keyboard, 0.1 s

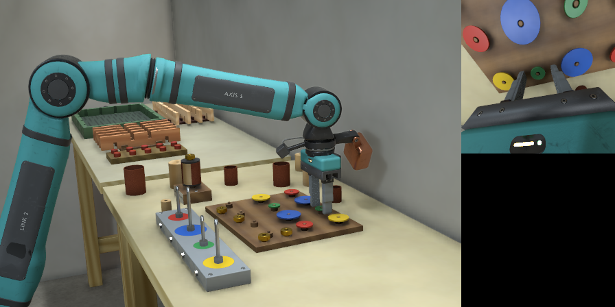R 180 485 1437, 0 100 0, -33 0 94, 50. Camera 517, -1 24 97, 100 5 0

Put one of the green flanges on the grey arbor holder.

> f1 x40
